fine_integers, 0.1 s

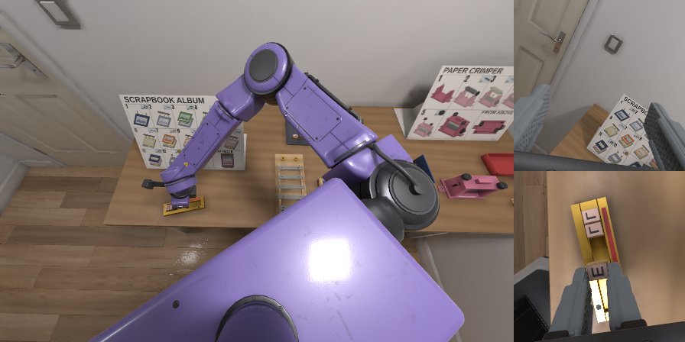R 410 87 875, 14 27 -95, 91 -41 2, 19. L 331 436 1260, 96 -27 -7, -23 -92 32, 94. Base. Head -33 64. Camera 102 -33 1529, 36 -24 -90, -54 -84 0
41020,8697,87512,-24784,-16155,-4041,1918,33071,43621,126017,20448,544,18222,9400,0,0,0,-5756,11217

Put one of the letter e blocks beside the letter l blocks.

42139,10726,86695,-24246,-16523,-3970,1621,33060,43550,126046,20438,522,18218,9400,36,4,-5,-5732,11209
